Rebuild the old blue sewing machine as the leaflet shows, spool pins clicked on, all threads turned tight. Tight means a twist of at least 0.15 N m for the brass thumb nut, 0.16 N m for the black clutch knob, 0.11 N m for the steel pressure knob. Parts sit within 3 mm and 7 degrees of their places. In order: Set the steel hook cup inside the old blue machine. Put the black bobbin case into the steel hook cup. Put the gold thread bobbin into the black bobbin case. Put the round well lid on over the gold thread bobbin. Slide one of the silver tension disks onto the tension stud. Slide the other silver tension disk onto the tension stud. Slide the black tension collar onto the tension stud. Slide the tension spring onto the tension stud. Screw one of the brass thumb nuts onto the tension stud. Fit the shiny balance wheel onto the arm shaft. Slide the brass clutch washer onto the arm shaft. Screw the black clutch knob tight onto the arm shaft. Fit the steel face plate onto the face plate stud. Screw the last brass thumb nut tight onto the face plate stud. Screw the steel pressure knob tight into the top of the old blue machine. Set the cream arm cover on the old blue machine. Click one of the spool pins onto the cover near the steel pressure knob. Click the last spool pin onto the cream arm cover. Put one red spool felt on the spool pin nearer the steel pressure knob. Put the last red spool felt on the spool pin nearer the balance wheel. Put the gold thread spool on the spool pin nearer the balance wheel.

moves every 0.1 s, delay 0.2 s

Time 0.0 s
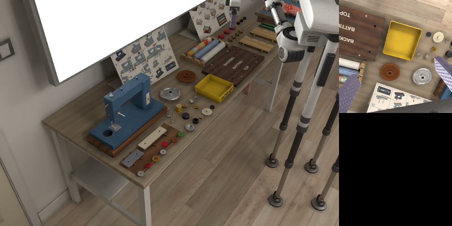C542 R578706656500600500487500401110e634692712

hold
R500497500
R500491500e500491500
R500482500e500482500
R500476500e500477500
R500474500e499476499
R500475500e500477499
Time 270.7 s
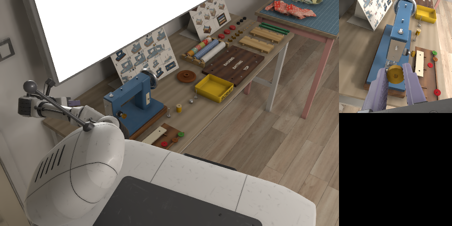C542 R404729524547553570588463468022e455688440

R510505508504500496500
R520513517508499493500
R522524521511499490500
R520532521513499489500
R516536520514500488500
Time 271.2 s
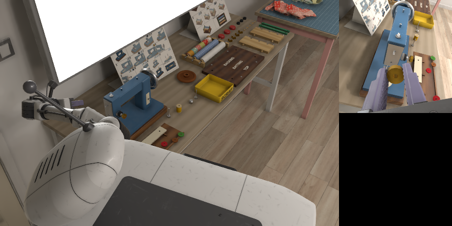C542 R408731527550546573586461467022e457690440

R514537520513500488500
R513537520513501488500
R513536520513502489500
R513529520510502491500
R513520519507501493500
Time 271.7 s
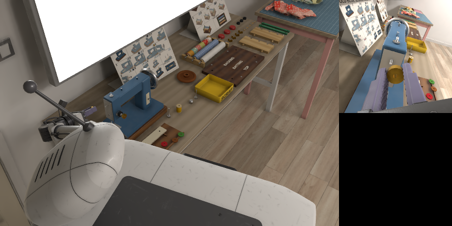C542 R417750539557516580576453455022e452704445

R509510512504500496500
hold
hold
hold
hold
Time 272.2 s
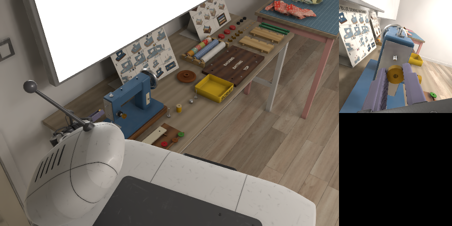C542 R422759546560500580570451448022e447716446

hold
R501500500
hold
hold
hold
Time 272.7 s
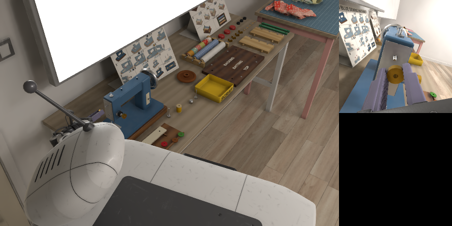C542 R422759546560500580570451448022e447716446

R503496508
R507494515500500501500
R508496514
R506499510
R504499506
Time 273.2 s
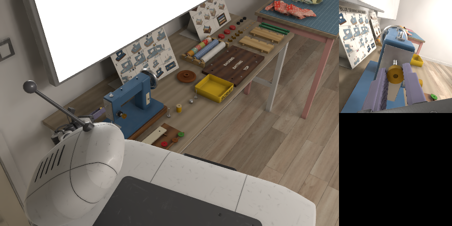C542 R424758549560501580570451448022e446716447

R503499504
R502500502
hold
hold
hold
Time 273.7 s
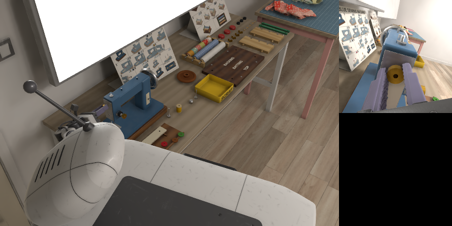C542 R426758553560501580570451448022e447717447

hold
R503500504
R505500507e502509501
R504500506
hold
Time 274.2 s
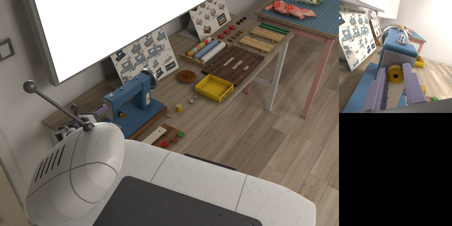C542 R426758553560501580570451448022e446717447

hold
hold
R501500501512500517500
R501500500525500534500
R501500500531500541500
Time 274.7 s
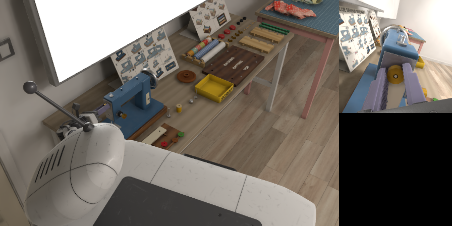C542 R427758554560501580570451448022e447719447

R501500501532500542500e509515498
R501500501532500542500
R501500500531500542500
R501500500531500542500
R501500500532500542500e506518497
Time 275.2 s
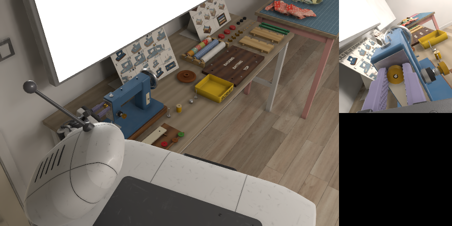C542 R427758554560501580575536444022e452727446

R501500501531500542500
R501500501531500542500
R501500501531500541500e502517497
R501500501531500541500
R501500501531500542500
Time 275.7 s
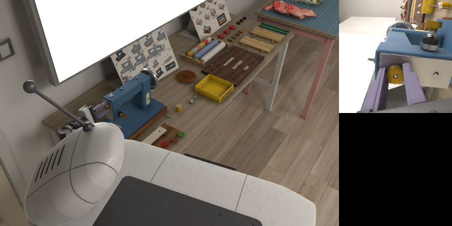C542 R428758554559501581518597486022e455737444

R501500501531500542500e499518496
R500499501531500542500
R500499501531500542500
R501499501531500541500e497516495
R501499501531500541500
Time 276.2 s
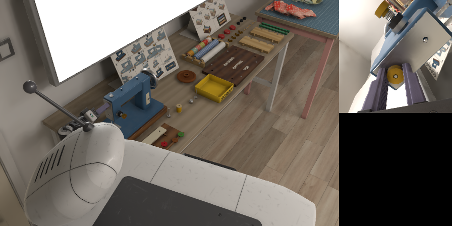C542 R428758554559500581446574540022e455747442

R501499501532500542500e494514496
R501499501532500542500
R501499501531500542500
R501499501531500541500e493512496
R501499501531500541500
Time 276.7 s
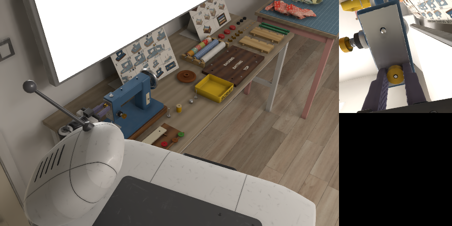C542 R428758555559500580420486559022e452756439

R501499501531500542500
R501499501531500542500e493509497
R501499501529500539500
R501499501518500525500
R501499501507500509500
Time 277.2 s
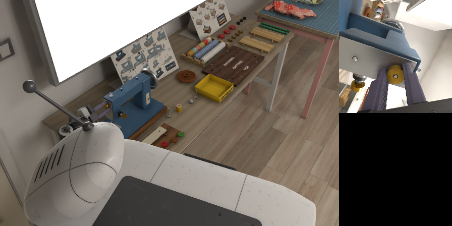C542 R428758555560500580464411527022e449762436

hold
hold
hold
hold
R501499501500501500510
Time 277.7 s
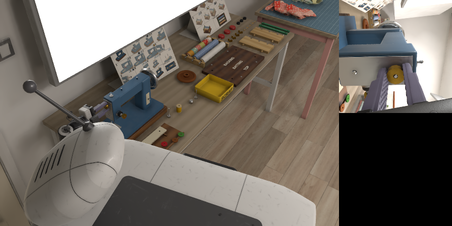C542 R428758555560500580485402512022e447764436

hold
hold
hold
hold
hold
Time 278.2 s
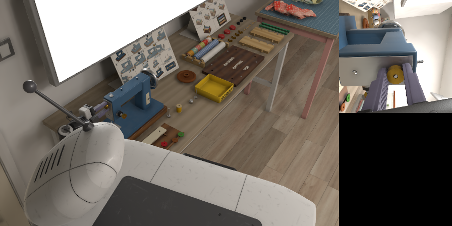C542 R428758555560500580485402511028e447764436

hold
R499500498
R500500498496499494500
R500500499484499479500e508495502
R500500500473500464500
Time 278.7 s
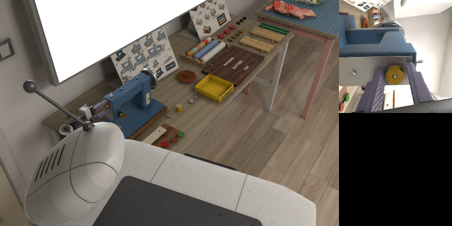C542 R428757555560500580485402512032e447763436

R500499500468500458500
R500500500467500457500e508486506
R500500500467500457500
R501500501468500457500
R500501500468500458500e505484506
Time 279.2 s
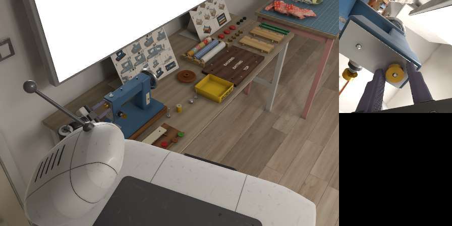C542 R428758554560500580435442549032e451759438

R500500500468500458500
R500499500467500457500
R500500500467500457500e503484506
R500500500468500457500
R500500500468500457500e502481506
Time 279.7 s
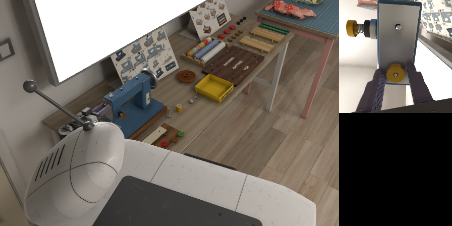C542 R428758555559500580425537555032e454751441

R500500500468500458500
R500500500468500458500
R500501500467500457500e497480506
R499500500467500457500
R500499500468500457500
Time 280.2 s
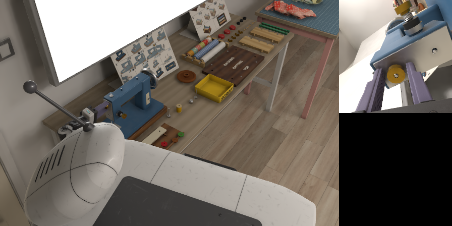C542 R428758555559500580484598511032e455742443

R500500500468500457500
R500500500468500458500e494479504
R500500500468500458500
R500500500468500457500
R500501500467500457500
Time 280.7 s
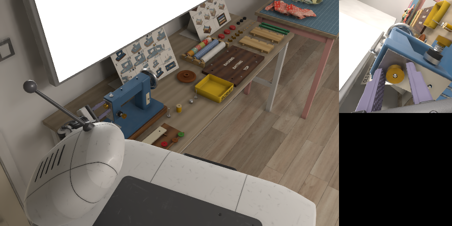C542 R428758554559500580558569457032e453731445

R499500500467500457500
R499499500468500457500e489481502
R500500500468500458500
R500500500468500458500e493490501
R500501500468500457500e498498500
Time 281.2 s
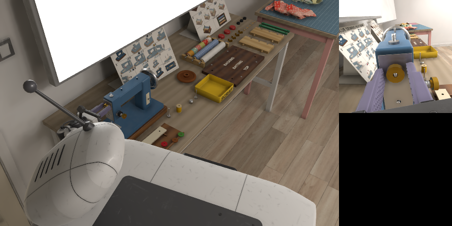C542 R427758554559500580578476442032e449721446

R500500500468500457500e499499500
R500500500468500457500e498497500
R500499500467500457500e497497501
R500500500467500457500
R500500500472500463500
